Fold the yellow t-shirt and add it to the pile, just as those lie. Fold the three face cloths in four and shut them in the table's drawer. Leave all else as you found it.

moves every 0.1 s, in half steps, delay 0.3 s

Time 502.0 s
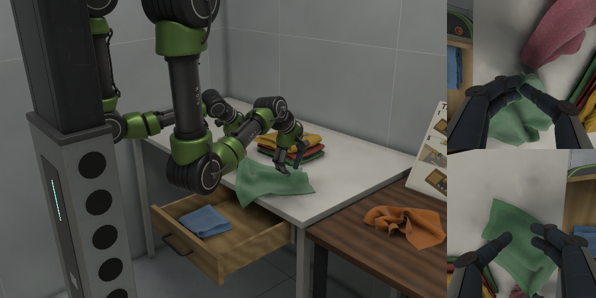C523 R545652567504599511419510442026t500478646i512521647m488521646e479610480 L507659615515599506568485572000t500506642i512492645m488492645e407610565

L498498499
R498498499
hold
R497498498t500499500i500501500m500501500
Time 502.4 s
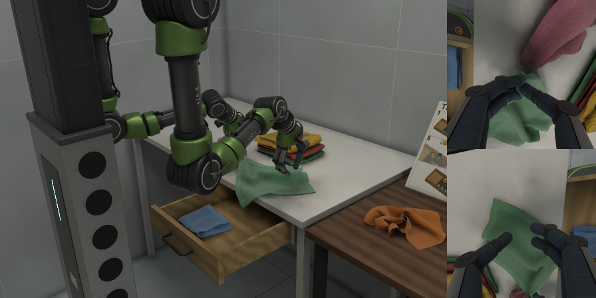C523 R545652567504599511419510442026t500478646i512521647m488521646e479610480 L507659615515599506568485572000t500506642i512492645m488492645e407610565

R487498495502502497500
R473500489505504494500t500498500i500502500m500502500
R458500482506506489500t500498500
R443500476507510485500t500497500i500503500m500503500
R429500475510514480500t500497500i500503500m500503500
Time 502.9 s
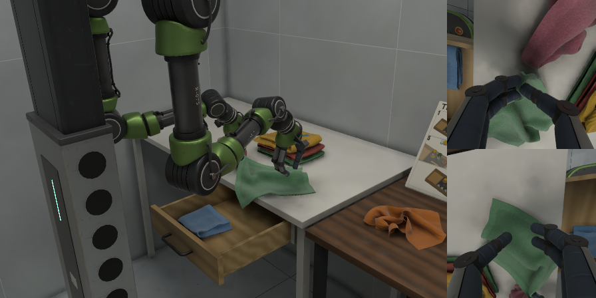C523 R544652566505599512419511442027t500477646i512522647m488522647e479610479 L507659615515599506568485572000t500506642i512492645m488492645e407610565

R420502473513516477500t500497500i500504500m500504500
R417502476514516475500t500497500
R419504480513516474500t500497500i500503500m500503500
R424504486513514474500t500497500i500503500m500503500
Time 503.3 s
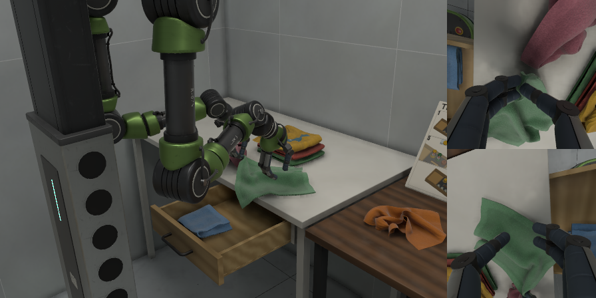C523 R534652562516597516417522449034t500474646i512525647m488525647e473609469 L507659615515599506568485572000t500506642i512492645m488492645e407610565

R431506491513514474500t500497500i500503500m500503500
R434510497514510473500
R436516501515508471500t500498500i500502500m500502500
R438524505513504470500
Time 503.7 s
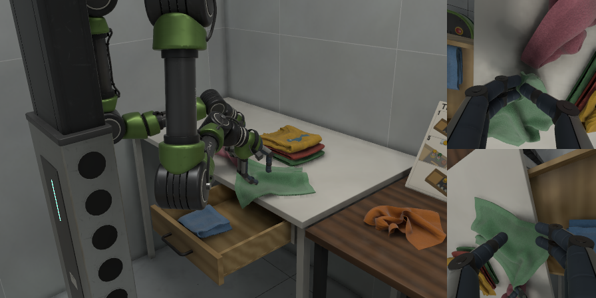C523 R520653559534592521418540459041t500470646i512528647m488528647e475607455 L507659615515599506568485572000t500506642i512492645m488492645e407610565

R439530506513504470500t500498500i500502500m500502500
R441538510513504470500
R445544512513504470500t500498500i500502500m500502500
R450544515513502474500
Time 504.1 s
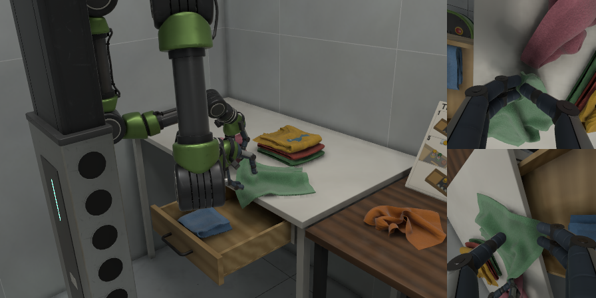C523 R509656560551582527425558467045t500468646i512530647m488530647e484606455 L507659615515599506568485572000t500506642i512492645m488492645e407610565

R458538515510502477500
R469530514508502483500m500501500
R479524511504502488500
R488514506502500494500
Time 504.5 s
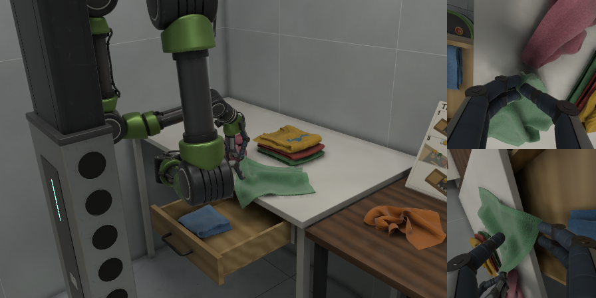C523 R500663562566568532437573474048t500467646i512532647m488532647e487609465 L507659615515599506568485572000t500506642i512492645m488492645e407610565

hold
hold
R498500499500500500500
hold
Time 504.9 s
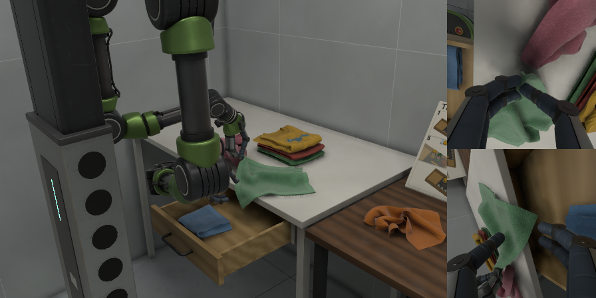C523 R496667564571562534442578477049t500466646i512532647m488533647e484610472 L507659615515599506568485572000t500506642i512492645m488492645e407610565

hold
L500494503
R500498497 L501488506
L503480510
L504476511
L505472514
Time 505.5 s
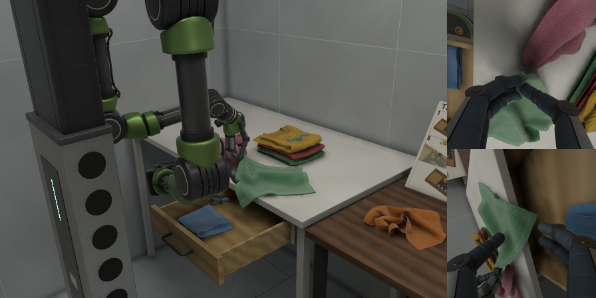C523 R496667564571562534442578477049t500466646i512532647m488533647e484610473 L507659615516599506568485572000t500506642i512492645m488492645e407610565

L505472514
L503472515
L505474514
L504476511
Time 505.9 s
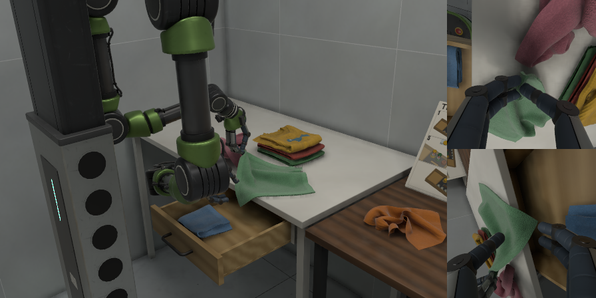C523 R496667564571562534442578477049t500466646i512532647m488533647e484610472 L508655617516599506568485572000t500506642i512492645m488492645e408610566

L503480510
hold
hold
hold
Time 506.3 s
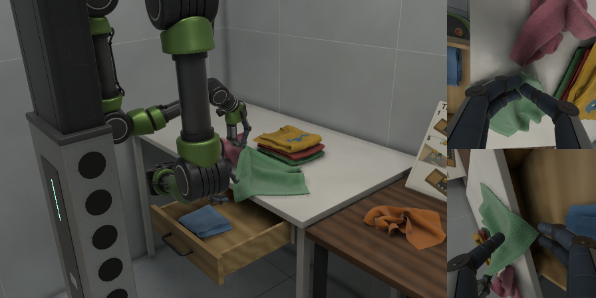C523 R496667564571562534442578477049t500466646i512532647m488533647e484610472 L509650620515599506568485572000t500506642i512492645m488492645e411610567

hold
R500496503499500504500m500499500 L502494501
R502494507497500510500t500501500i500499500 L503488505
R507490511495500516500t500505499i500496499m500497499 L508482509
R510486513493502522500t500503500i500497500m500497500 L510478513
R510484516492502527500t500506499i500495499m500495499 L515476517
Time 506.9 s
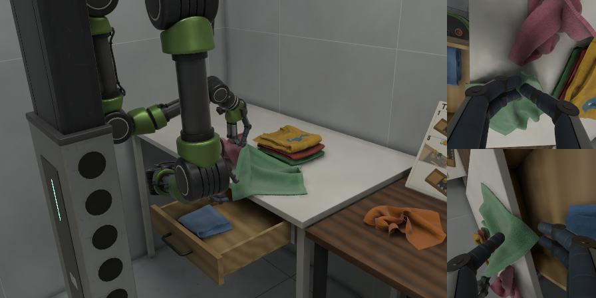C523 R496667564570563534442578477049t500466646i512532647m488533647e484610472 L509649621515599506568485572000t500506642i512492645m488492645e412610567

R511484519491502531500t500502500i500498500m500498500 L517474521
R512482520491500531500t500504500i500497500m500498500 L518474522
R514480521490500533500t500509498i500493499m500494499 L520474523
R514480521491500534500t500501500i500499500m500499500 L523474526
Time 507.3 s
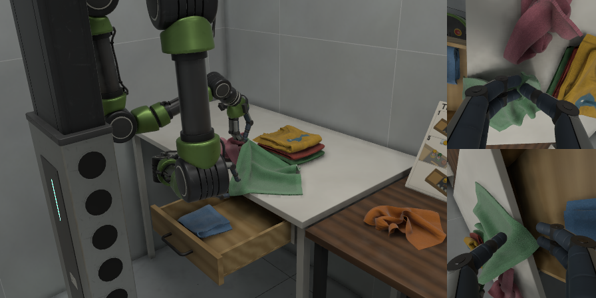C523 R498665567562573530432568474042t500470645i512529646m488530646e484610470 L511646623516599506568485572000t500506642i512492645m488492645e415610569

R513482523491502534500t500506498i500495499m500495499 L525476527
R513482523493502532500t500498501i500500501m500499501 L517486521
R514482521491500531500t500503500i500498500m500498500 L509498512
R512482520492500529500t500499502i500499501m500499501 L500514503
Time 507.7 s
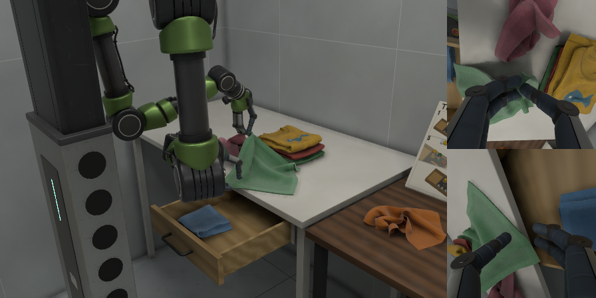C523 R500663570545586525419551470031t500477644i512524646m488525646e483609469 L515642628515599506568485572000t500506642i512492645m488492645e420610572

R511484519492500527500t500503500i500497500m500498500 L498524499
R509486515493500522500t500508498i500493499m500493499 L495528496
R507490511495500516500t500499500i500499500m500499500 L495526496
Ri500501500 L497516498
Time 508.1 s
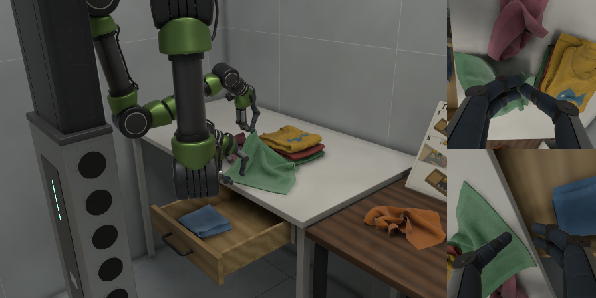C523 R502660574527594520410532469029t500478645i512523646m488524646e480610472 L517641631515599506568485572000t500506642i512492645m488492645e423609574

Rm500502501 L498508496
hold
hold
hold
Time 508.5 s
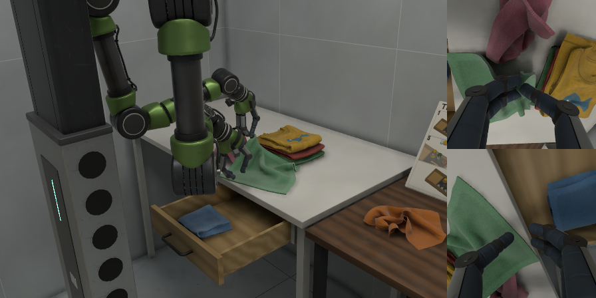C523 R503658577516597516408520468024t500479645i512520646m488521646e480610476 L517646630515599506568485572000t500506642i512492645m488492645e422609573

R505496497499498502500 L502508497
R514494495499496502500 L508520493
R522490492498494503500 L514532488
R529488489498490503500 L521540483
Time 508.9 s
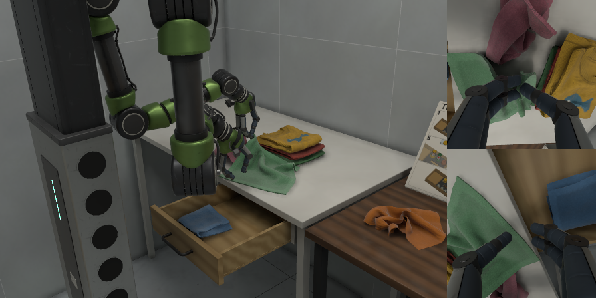C523 R504658577516597516408520468028t500477645i512522646m488522647e480610476 L517646630515599506568485572000t500506642i512492645m488492645e422609573

R538486487498486503500 L525544481
R545486485496484505500 L527542478
R550488485495484503500 L528540474
R551490487495484503500 L529536472
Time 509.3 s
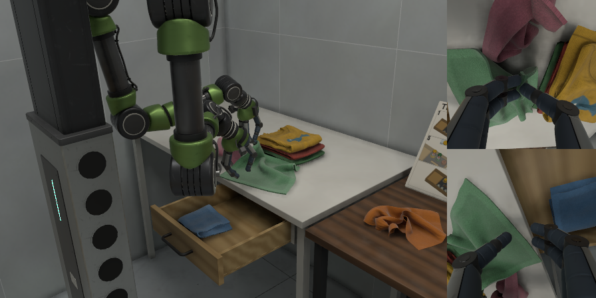C523 R508656575513598515409518463028t500477645i512522646m488522647e479610475 L520652628515599506568485572000t500506642i512492645m488492645e423609573

R550494488495484503500 L527528475
R548496487496484505500 L522520479
R548498487495486503500 L513510487t500490495i500510496m500509496
R550500488495488503500 Lt500502501i500499500m500499500
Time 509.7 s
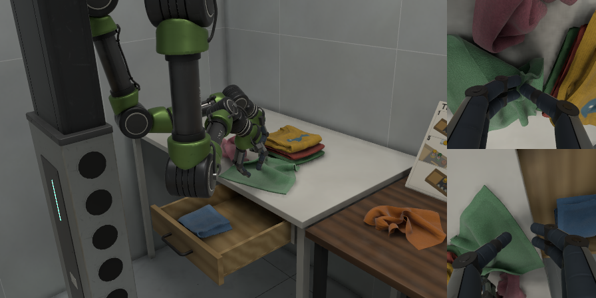C523 R517655573508599513413514453028t500477645i512522646m488522647e478610474 L525660624515599506568485572000t500506642i512492645m488492645e425609573

R550502488495488503500 L500496497t500511504i500492502m500492502
R550504488495488503500 L498494499t500512504i500491502m500491502
R550508488495486503500 L498492499t500516503i500488502m500488502
R550510491495488503500 L498492499t500506501i500495501m500495501
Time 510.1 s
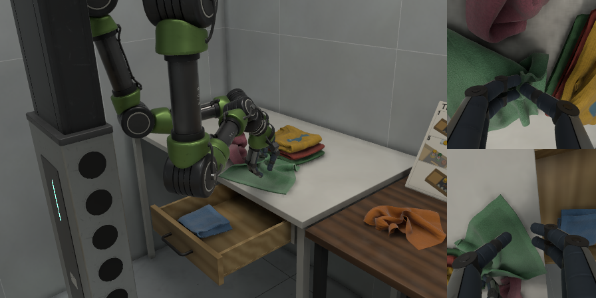C523 R526655571504599510417509445028t500477645i512522646m488522647e478610475 L528662622515599506568485572000t500507642i512490645m488491645e427609574

R546510490496490502500 L498492499t500507500i500493500m500493500
R537510491496490502500 L497492500
R528508494 L493482499
R521506496497494500500 L487470497t500501500i500499500m500499500
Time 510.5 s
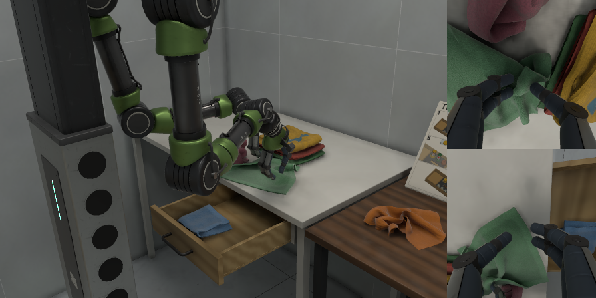C523 R535656569501600507421505439028t500477645i512522646m488522647e479610479 L528661622516599506568485572024t500521646i512480647m488481647e427609574

R512504497 L478456493
L470448489t500499500
R500498497500500500500 L461454485
R498498499 L455466480501498498500
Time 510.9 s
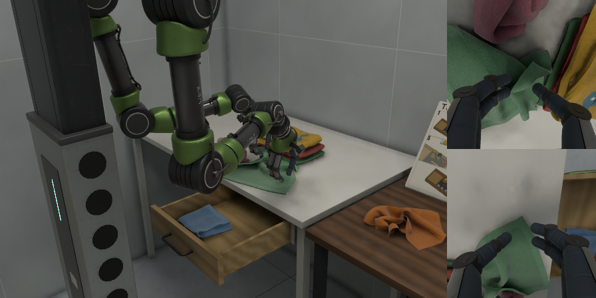C523 R541658568500600505424503435028t500477645i512522646m488522647e480610481 L527657621516599506568485572031t500525646i512477647m488477647e426609573

L450484473504498498500
L447494471504496498500
L443504468505496497500
L440508463505496497500
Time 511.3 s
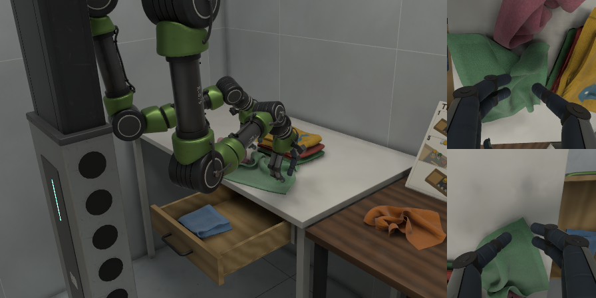C523 R541658568500600505424503435028t500477645i512522646m488522647e480610482 L521650619516599506568484572030t500524646i512477647m488477647e420610571

L436516458507496498500
L433520455507496498500
L433528455505498497500
L439530458505498497500
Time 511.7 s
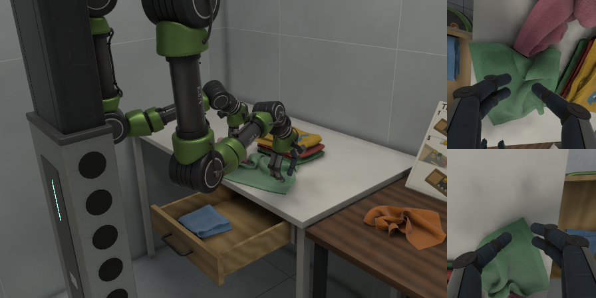C523 R541658568500600505424503435028t500477645i512522646m488522647e480610482 L509650613518598511565480573030t500524646i512477647m488477647e409610566

L450530463504498498500
L462524470
L476516482501498498500
hold
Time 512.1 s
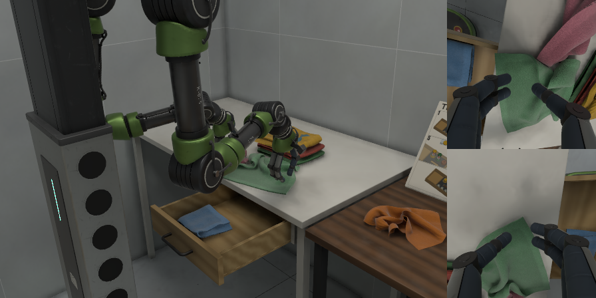C523 R541658568500600505424503435028t500477645i512522646m488522647e481610482 L498655605520597515564476573030t500524646i512477647m488477647e394608563

hold
hold
R497504500500498500500 L497504498
R495510503500496500500 L495510496
